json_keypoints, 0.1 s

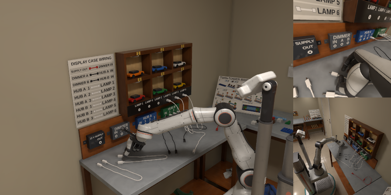R 680 340 26, 36 34 -87, 68 -74 -1, 6, tips 24 47 155, 26 86 157, 9 61 106, -14 57 94, -30 56 85. Base. Camera -475 1135 835, 72 -62 -31, -66 -75 -4
{"arm": {"points": [636.2, 299.6, 130.1, 670.9, 349.9, 26.1, 688.4, 330.9, 25.9], "thumb": [24.4, 46.6, 154.8], "index": [25.5, 85.9, 156.7], "middle": [9.1, 61.5, 105.5], "ring": [-13.9, 57.0, 94.0], "little": [-30.4, 55.5, 84.9]}, "base": [0.0, 0.0, 0.000]}

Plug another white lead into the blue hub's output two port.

{"arm": {"points": [648.6, 310.5, 115.9, 682.6, 361.1, 11.8, 700.6, 342.0, 11.6], "thumb": [24.4, 46.8, 155.1], "index": [24.9, 85.8, 156.7], "middle": [9.2, 61.5, 105.8], "ring": [-14.0, 57.4, 94.3], "little": [-30.1, 55.8, 85.1]}}
